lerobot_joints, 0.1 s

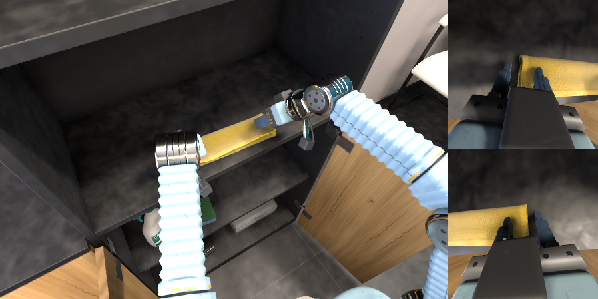R joints -54 28 -50 70 6 57 6, 633 -112 871, 57 13 -81, 3 -99 -14, 45. L joints -3 25 25 66 -30 63 17, 650 127 871, 55 -22 -80, -17 -97 15, 45. Torso joints 242. Camera 242 250 1437, 52 -30 -80, -51 -86 0
{"right_j1.pos": -53.7, "right_j2.pos": 28.1, "right_j3.pos": -49.9, "right_j4.pos": 70.4, "right_j5.pos": 5.5, "right_j6.pos": 57.1, "right_j7.pos": 6.5, "right_grip.pos": 48, "left_j1.pos": -2.9, "left_j2.pos": 25.2, "left_j3.pos": 24.7, "left_j4.pos": 65.6, "left_j5.pos": -30.0, "left_j6.pos": 63.1, "left_j7.pos": 16.5, "left_grip.pos": 47, "t1.pos": 241.9}

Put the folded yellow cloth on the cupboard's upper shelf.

{"right_j1.pos": -54.1, "right_j2.pos": 27.9, "right_j3.pos": -49.8, "right_j4.pos": 71.8, "right_j5.pos": 5.5, "right_j6.pos": 55.8, "right_j7.pos": 6.8, "right_grip.pos": 29, "left_j1.pos": -2.9, "left_j2.pos": 25.1, "left_j3.pos": 24.5, "left_j4.pos": 66.6, "left_j5.pos": -30.1, "left_j6.pos": 62.5, "left_j7.pos": 16.8, "left_grip.pos": 28, "t1.pos": 241.9}
